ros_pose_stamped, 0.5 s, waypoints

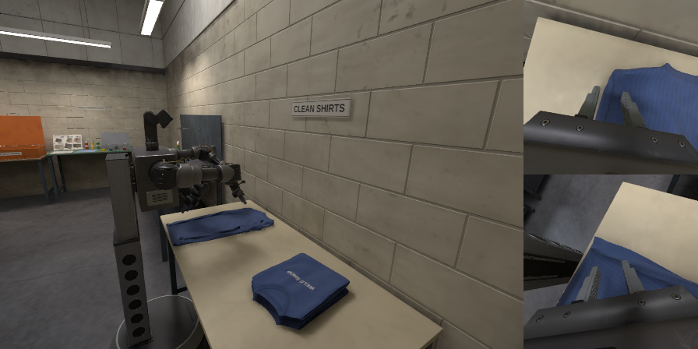R 227 151 107, -45 34 -83, 75 65 -14, 39. L 678 192 75, 49 -1 -87, -2 -100 0, 39. Base. Camera -88 -1366 722, 50 83 -24, 86 -51 2
right_pose: {position: {x: 0.2273, y: 0.1512, z: 0.1065}, orientation: {x: -0.413, y: -0.862, z: -0.057, w: 0.286}}
right_gripper: {position: 0.0392}
left_pose: {position: {x: 0.6784, y: 0.1924, z: 0.0751}, orientation: {x: 0.967, y: -0.010, z: 0.254, w: 0.003}}
left_gripper: {position: 0.0386}
base: {forward: 0.0000, left: 0.0000, turn_left: 0.000}

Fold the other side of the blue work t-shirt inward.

right_pose: {position: {x: 0.1532, y: 0.1928, z: 0.0581}, orientation: {x: -0.229, y: -0.906, z: -0.084, w: 0.345}}
left_pose: {position: {x: 0.6845, y: 0.1918, z: 0.0582}, orientation: {x: 0.964, y: -0.010, z: 0.264, w: 0.005}}
left_gripper: {position: 0.0323}
